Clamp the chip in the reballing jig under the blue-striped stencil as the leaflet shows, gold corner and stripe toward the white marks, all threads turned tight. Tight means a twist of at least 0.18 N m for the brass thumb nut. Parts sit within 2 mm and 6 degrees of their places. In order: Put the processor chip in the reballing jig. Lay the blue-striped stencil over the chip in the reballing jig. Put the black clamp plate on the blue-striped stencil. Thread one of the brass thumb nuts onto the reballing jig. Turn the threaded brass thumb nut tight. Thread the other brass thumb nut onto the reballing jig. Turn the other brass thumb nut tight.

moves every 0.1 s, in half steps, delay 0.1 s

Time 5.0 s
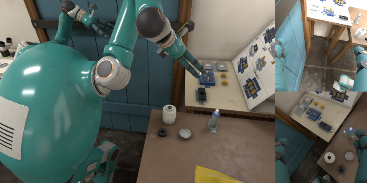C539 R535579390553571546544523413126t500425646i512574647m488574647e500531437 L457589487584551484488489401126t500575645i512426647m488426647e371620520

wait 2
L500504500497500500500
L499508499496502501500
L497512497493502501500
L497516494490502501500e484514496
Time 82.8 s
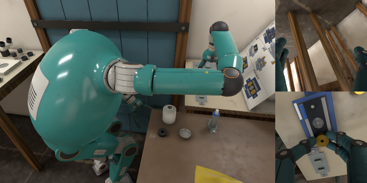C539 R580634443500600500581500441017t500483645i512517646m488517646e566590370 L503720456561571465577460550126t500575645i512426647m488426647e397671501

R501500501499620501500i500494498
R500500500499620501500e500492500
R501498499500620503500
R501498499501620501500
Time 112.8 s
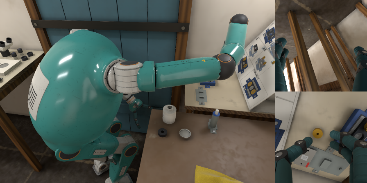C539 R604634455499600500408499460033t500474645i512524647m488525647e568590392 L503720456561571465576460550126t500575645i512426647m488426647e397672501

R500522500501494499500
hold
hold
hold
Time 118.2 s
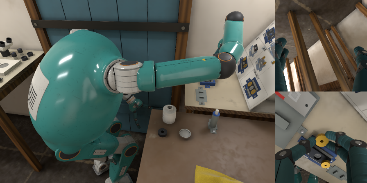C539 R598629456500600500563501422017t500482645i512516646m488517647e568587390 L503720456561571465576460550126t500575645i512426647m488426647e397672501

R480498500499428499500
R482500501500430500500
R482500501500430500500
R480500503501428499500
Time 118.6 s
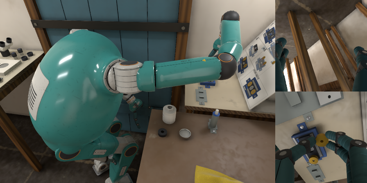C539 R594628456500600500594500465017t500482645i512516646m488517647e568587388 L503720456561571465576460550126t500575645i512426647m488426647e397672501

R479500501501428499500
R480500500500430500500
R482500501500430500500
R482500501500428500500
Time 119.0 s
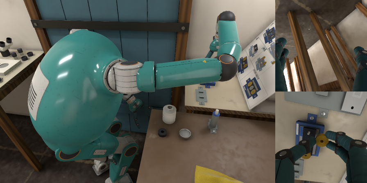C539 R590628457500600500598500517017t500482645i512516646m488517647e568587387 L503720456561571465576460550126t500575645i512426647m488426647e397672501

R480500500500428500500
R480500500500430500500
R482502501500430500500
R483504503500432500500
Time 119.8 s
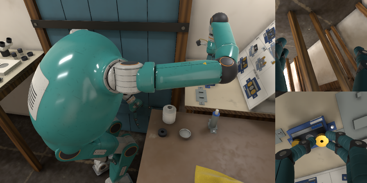C539 R583630457500600500545500590017t500482645i512516646m488517647e568589385 L503720456561571465576460550126t500575645i512426647m488426647e397672501

R500504500500496500500
hold
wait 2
R500502500
R500506500
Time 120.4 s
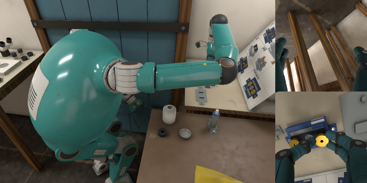C539 R583631457499600500541500591017t500482645i512516646m488517647e568590385 L503720456561571465576460550126t500575645i512426647m488426647e397672501

R500510500
R500510500
R500510500
R500510500
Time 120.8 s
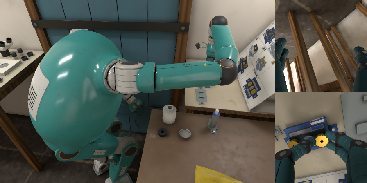C539 R583633457499600500541500591017t500482645i512516646m488517647e568591385 L503720456561571465576460550126t500575645i512426647m488426647e397672501

R500508500m500492497
R500500500
hold
hold
hold
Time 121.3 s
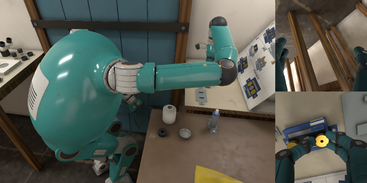C539 R583634457499600500541500591017t500482645i512516646m488516647e568591385 L503720456561571465576460550126t500575645i512426647m488426647e397672501

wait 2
R500500500500514500500
R500500500500534500500t500509497i500493498m500491497
R500500500500556500500t500510497
R500500500499576501500
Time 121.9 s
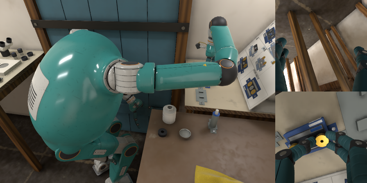C539 R583634457500600500561500579017t500482645i512516646m488516647e568591385 L503720456561571465576460550126t500575645i512426647m488426647e397672501

R500500500499598501500m500490497
R500500500500612503500t500510496
R500502500500618503500
R500502500499620501500
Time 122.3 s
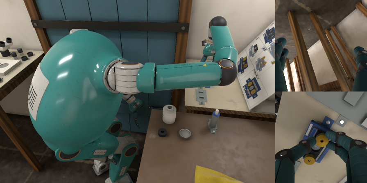C539 R583634457499600500599501513017t500483645i512516646m488516647e568591386 L503720456561571465576460550126t500575645i512426647m488426647e397672501

R500500500499620501500
R500500500499620501500
R500502500501620501500
R500502500501620501500
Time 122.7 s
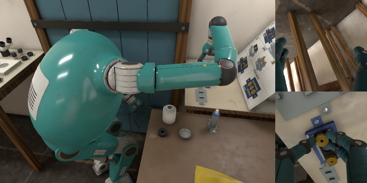C539 R583634458500600500573500431017t500483645i512516646m488516647e568592386 L503720456561571465576460550126t500575645i512426647m488426647e397672501

R501500499500620503500
R503502500499620501500
R500502500499620501500e500494500
R500500500500620503500
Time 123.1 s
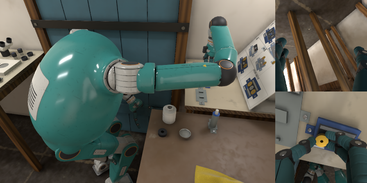C539 R583634458500600500492500400017t500482645i512516646m488516647e568591386 L503720456561571465576460550126t500575645i512426647m488426647e397672501

R501502499500620503500
R501502499500620503500
R501500499499620501500
R501502499499620501500
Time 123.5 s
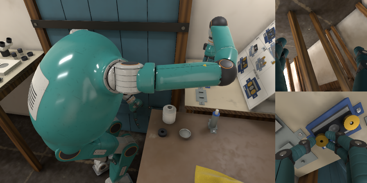C539 R583634458499600500418500443017t500482645i512516646m488516647e568591386 L503720456561571465576460550126t500575645i512426647m488426647e397672501

R501502499499620501500
R501502499501620501500
R500502497501620501500
R500500497499620501500
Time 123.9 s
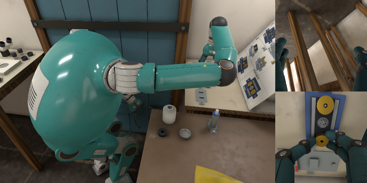C539 R583634457500600501404500528017t500482645i512516646m488516647e568592385 L503720456561571465576460550126t500575645i512426647m488426647e397672501

R500502500499620501500
R499502499500620503500
R499502499500620503500
R499502499500612503500
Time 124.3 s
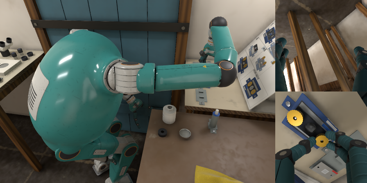C539 R583634457500600500461500592017t500483645i512516646m488516647e568593386 L503720456561571465576460550126t500575645i512426647m488426647e397672501

R500502500500572500500
hold
hold
hold
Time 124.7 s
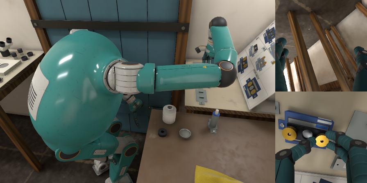C539 R583634457500600500491500600017t500482645i512516646m488516647e568593385 L503720456561571465576460550126t500575645i512426647m488426647e397672501

Rt500505498i500496499m500495498
R501502499500494500500t500501500i500499500m500499500
R501502499500480500500t500499500i500502500m500501500
R501502499500464500500t500497500i500503500m500503500
R500500500500440500500t500496500i500503500m500504500
R500500500500418500500
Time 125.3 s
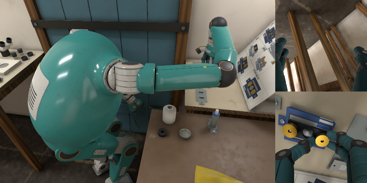C539 R583634457500600500472500596022t500480645i512519647m488519647e568593385 L503720456561571465576460550126t500575645i512426647m488426647e397672501

R501498501500400497500t500499500e500490500
R501498501500392497500i500501500m500502500
R500498503500388497500m500501500
R500502503500388500500
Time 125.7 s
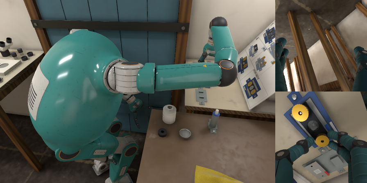C539 R583634457500600500415500552026t500478645i512521647m488522647e568592385 L503720456561571465576460550126t500575645i512426647m488426647e397672501

R501500501500388500500t500499500m500500499
R500500500500388497500
R499500501500388497500
R499500501501388499500
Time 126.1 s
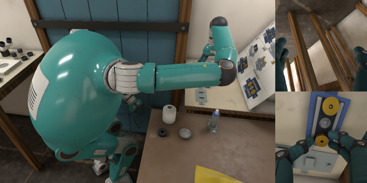C539 R583634457500600500404500472027t500477645i512521647m488522646e568592386 L503720456561571465576460550126t500575645i512426647m488426647e397672501

R499500501501388499500
R500500500500388497500
R500500500500388497500
R499500501501388499500
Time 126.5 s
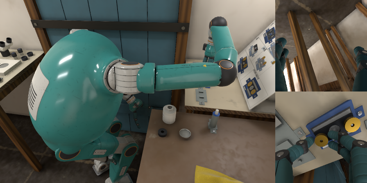C539 R583634458500600500456500410027t500477645i512521647m488522646e568592386 L503720456561571465576460550126t500575645i512426647m488426647e397672501

R499500501500390500500
R500500500500390497500
R499500499500388497500
R499500499501388499500
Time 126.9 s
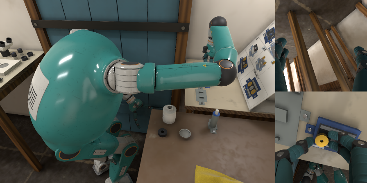C539 R583634458500600500536500407027t500477645i512521647m488522646e568592386 L503720456561571465576460550126t500575645i512426647m488426647e397672501

R499500499500388500500
R499500499500388497500
R499500499500388497500
R500500500501388499500e500492497
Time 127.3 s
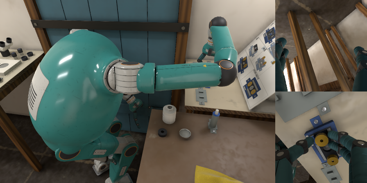C539 R583634457500600500593500464027t500477645i512521647m488522646e568592386 L503720456561571465576460550126t500575645i512426647m488426647e397672501

R501500499500388500500
R501500499500388497500
R500500500501388499500
R500500500501388499500
